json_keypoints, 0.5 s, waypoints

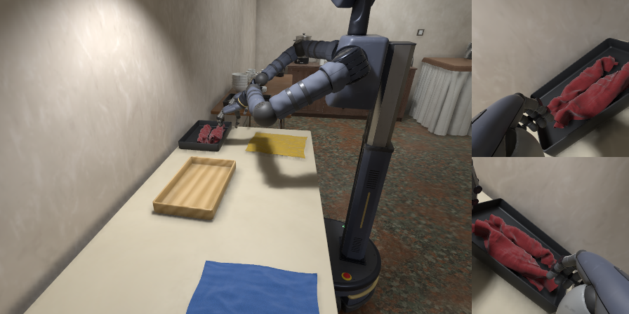R 604 -196 936, 11 7 -99, 97 21 12, 60, tips 15 9 124, 21 84 126, 4 85 125, -13 84 121, -28 87 109. L 589 11 931, 12 -6 -99, -99 -8 -12, 60, tips 15 -10 124, 21 -84 125, 4 -84 125, -13 -85 122, -27 -87 109. Base. Camera 142 1292 1409, 27 -85 -44, -95 -30 -1
{"right": {"points": [590.2, -205.3, 1055.4, 564.8, -204.9, 931.5, 642.3, -187.7, 941.4], "thumb": [14.7, 9.3, 124.4], "index": [21.1, 84.0, 125.5], "middle": [3.5, 84.6, 125.4], "ring": [-12.6, 84.4, 121.4], "little": [-27.9, 87.4, 109.0]}, "left": {"points": [574.4, 18.0, 1049.4, 549.6, 7.6, 925.9, 628.6, 13.8, 935.2], "thumb": [15.2, -9.6, 124.3], "index": [21.2, -84.3, 125.0], "middle": [3.8, -84.4, 125.4], "ring": [-12.6, -84.9, 121.7], "little": [-27.3, -87.0, 109.1]}, "base": [0.0, 0.0, 0.000]}

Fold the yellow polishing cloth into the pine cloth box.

{"right": {"points": [408.6, -215.7, 989.6, 370.6, -217.2, 869.1, 450.2, -214.2, 870.3], "thumb": [14.8, 9.7, 124.4], "index": [21.1, 84.2, 125.5], "middle": [3.6, 84.8, 125.5], "ring": [-12.6, 84.6, 121.4]}, "left": {"points": [402.3, 14.5, 989.1, 363.9, 12.9, 868.6, 443.6, 15.6, 869.5], "thumb": [15.2, -9.5, 124.3], "index": [21.2, -84.5, 125.0], "middle": [3.8, -84.6, 125.4], "ring": [-12.6, -85.1, 121.7], "little": [-27.2, -87.0, 109.1]}}
